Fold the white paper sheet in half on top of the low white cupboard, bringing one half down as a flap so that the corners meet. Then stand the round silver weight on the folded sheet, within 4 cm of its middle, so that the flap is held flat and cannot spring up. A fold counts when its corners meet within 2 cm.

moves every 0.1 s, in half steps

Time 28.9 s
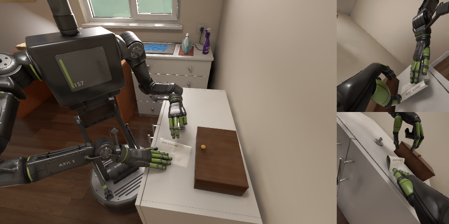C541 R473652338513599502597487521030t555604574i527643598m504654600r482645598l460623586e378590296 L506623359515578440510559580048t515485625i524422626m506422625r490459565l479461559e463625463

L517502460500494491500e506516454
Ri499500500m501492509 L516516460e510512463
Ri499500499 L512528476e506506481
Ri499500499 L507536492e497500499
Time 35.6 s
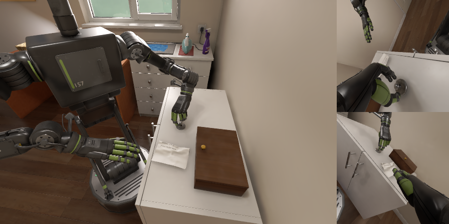C541 R444624329510599502597490521029t555604574i526643597m505653602r482645598l460623586e348568290 L513635391518597485565500576037t515479625i524428625m506427625r490460566l479461560e494599482

L501516497
L500508500
L500502500
hold
hold
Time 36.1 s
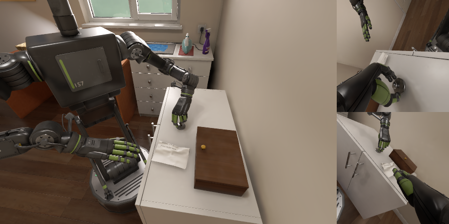C541 R444624329510599502597490521029t555604574i526643597m505653602r482645598l460623586e348568290 L514637391518597484565500576037t515479625i524428625m506427625r490460566l479461560e494600482

hold
Lt500487500i500511500m500512500
hold
Lt500487500i500512500m500513500
Lt500497499i499501500m500502499
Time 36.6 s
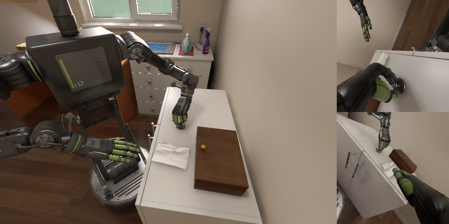C541 R444624329510599502597490521029t555604574i526643597m505653602r482645598l460623586e348568290 L514637391518597484565500576014t515468625i524439625m506439626r490460566l479461560e494600482

Lt501494498i499502499m500502498r500499499l500500498
Lt501491496i499503498m500503497r500500497l501500497
L497494499t501491497m500505498
L497488499i499505499r500500497l501499497
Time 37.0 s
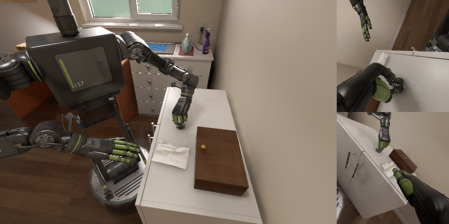C541 R444624329510599502597490521029t555604574i526643597m505653602r482645598l460623586e348568290 L514637391518597485565500576011t515465623i523439625m507440624r490460564l479461558e494600482

L498476501r500500497
L498464501t500493498l500500498
L498454501r500500497l500500498
L497452499t500492498l500500498
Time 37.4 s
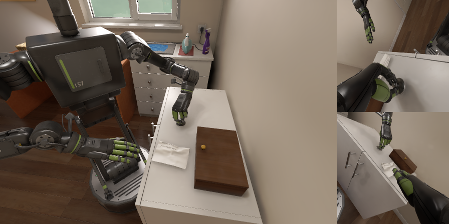C541 R444624329510599502597490521029t555604574i526643597m505653602r482645598l460623586e348568290 L513631391518597484565500576010t515465623i523439625m507440625r490460560l479460555e496598482

L497460499
L500472500r500499498l500499498
L498484501
hold
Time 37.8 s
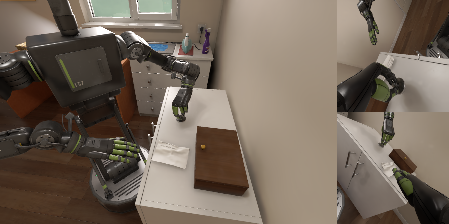C541 R444624329510599502597490521029t555604574i526643597m505653602r482645598l460623586e348568290 L513625391518597485565500576010t515465624i523439625m507440625r490459558l478459552e498596481

Lr500499499l500499499
hold
hold
L495494491500502500500r499499499
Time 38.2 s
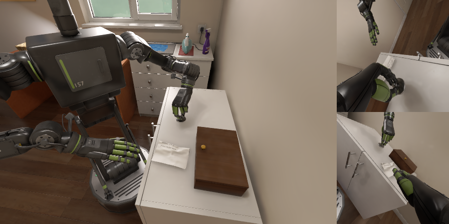C541 R444624329510599502597490521029t555604574i526643597m505653602r482645598l460623586e348568290 L513625391518597485565500576010t515465624i523439625m507440625r490458557l478458551e498596481

L493490481500506500500
L487488462500512500500
L482488444500516500500e550494452
L476488427500520500500e552504430
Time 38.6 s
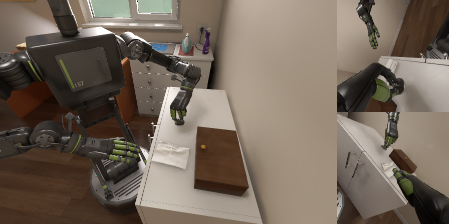C541 R444624329510599502597490521029t555604574i526643597m505653602r482645598l460623586e348568290 L510623381516597483572500570010t515465624i523439625m507440625r490458556l478458551e506595475

L472490415500524500500e548518410
L472494411497524499500e536530396
L471496409497524499500e525536391
L469494410498526501500e515532384
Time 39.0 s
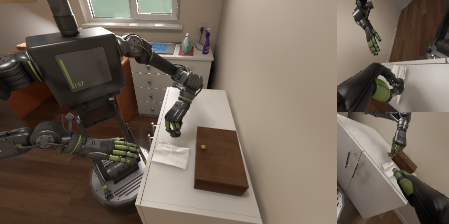C541 R444624329510599502597490521029t555604574i526643597m505653602r482645598l460623586e348568290 L504623361513597480583500555010t515465624i523439625m507440625r490458556l478458551e514600453

L470494412500524500500
L473500422499522498500
L477510433497520499500t499493498i500505498r500499499
L483524455498514501500
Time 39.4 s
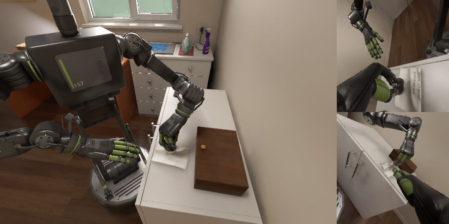C541 R444624329510599502597490521029t555604574i526643597m505653602r482645598l460623586e348568290 L499625345510597478591500541010t515465624i524440625m507440625r490457556l478458551e515604432

L491536473
L495540489498502501500
L497540499
L499534503499500498500t501492498i499505499m499504499
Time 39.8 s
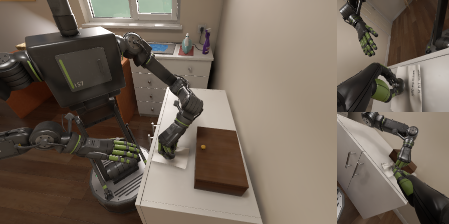C541 R444624329510599502597490521029t555604574i526643597m505653602r482645598l460623586e348568290 L498634342509597478592500539009t514465624i524440625m507440624r490457556l478458551e512607430

L499522503
L498510501
L498504501
Lt501492498i499506498m500504499
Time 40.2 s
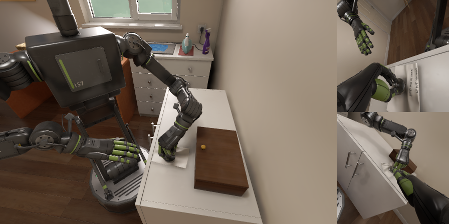C541 R444624329510599502597490521029t555604574i526643597m505653602r482645598l460623586e348568290 L498637342510597478592500539009t514464624i524440625m506441625r490457556l478458551e511608431

L501498502
Li498507498
Lt502494498m500502499
hold
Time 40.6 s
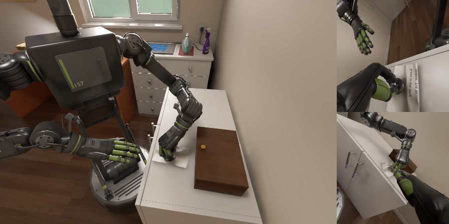C541 R444624329510599502597490521029t555604574i526643597m505653602r482645598l460623586e348568290 L499637342510597478592500539005t515462623i523442625m506443624r490457556l478458551e511608431

Lt501493498m500503499
hold
L497494504
hold
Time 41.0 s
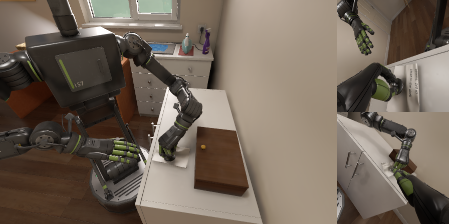C541 R444624329510599502597490521029t555604574i526643597m505653602r482645598l460623586e348568290 L498636343510597478592500539005t515462624i523443625m506443625r490457556l478458551e511608431

hold
hold
L500498500t500496499i500502499m500502499
Lt501500500i500501500m500501500
L498498501t500502500i500498500m500498500
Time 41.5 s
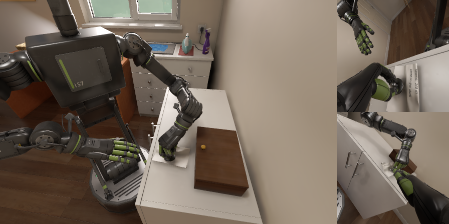C541 R444624329510599502597490521029t555604574i526643597m505653602r482645598l460623586e348568290 L499637343510597478592500539005t515463624i523442625m506442625r490457556l478458551e511608431

Lt500504500i500496500m500496500
Lt500511500i500489500m500488500r500501502l500501501
Lt500516500i500484500m500484499r500503503l500500503
Lt500514500m500488499r500502506l500501504
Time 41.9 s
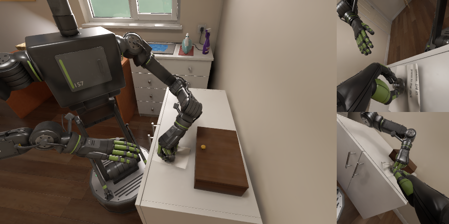C541 R444624329510599502597490521029t555604574i526643597m505653602r482645598l460623586e348568290 L498637343510597478592500539027t515473624i523432625m506431625r490458557l478459552e511608431

Lt500506500i500495500m500496500r500501504
Li500501500l501502505
Lr500500502
L499494503t500499500r500500502
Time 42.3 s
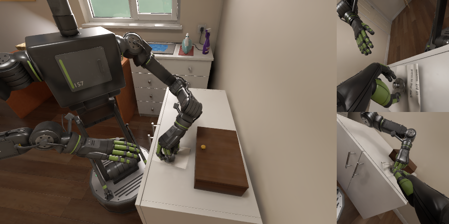C541 R444624329510599502597490521029t555604574i526643597m505653602r482645598l460623586e348568290 L498637343510597478592500539038t515480624i523427625m506427625r490460562l478461558e511608431

L499488503r500500502
L499476503r500500502l500500501
L500464504r500500502
L500454513495500498500r500500502
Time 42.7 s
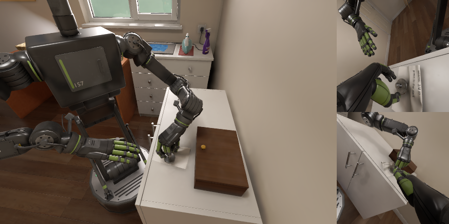C541 R444624329510599502597490521029t555604574i526643597m505653602r482645598l460623586e348568290 L499632343510597478592500539037t515479624i523427625m506427625r490460565l478461559e513607430

L499448525488500495500
L503448541483500493500l501500500
L504450556475500490500
L505454567471500488500e493486600
